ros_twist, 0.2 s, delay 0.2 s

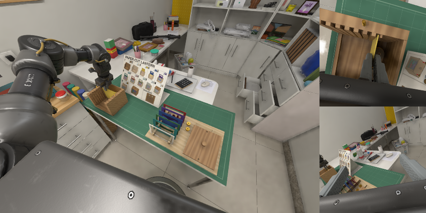R 413 -438 383, 83 56 -7, 54 -83 -15, 110. L 587 596 130, 7 33 -94, 98 -19 0, 6. Base. Head 18 49. Camera 124 24 644, 62 20 -76, 31 -95 0

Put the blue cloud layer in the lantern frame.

right_twist: {linear: {x: 0.000, y: 0.000, z: 0.000}, angular: {x: 0.00, y: 0.00, z: 0.00}}
right_gripper: {position: 0.110}
left_twist: {linear: {x: 0.001, y: 0.000, z: 0.090}, angular: {x: 0.00, y: 0.00, z: 0.00}}
left_gripper: {position: 0.008}
cmd_vel: {linear: {x: 0.000, y: 0.000}, angular: {z: 0.00}}
head: {pan: 0.00, tilt: 0.00}
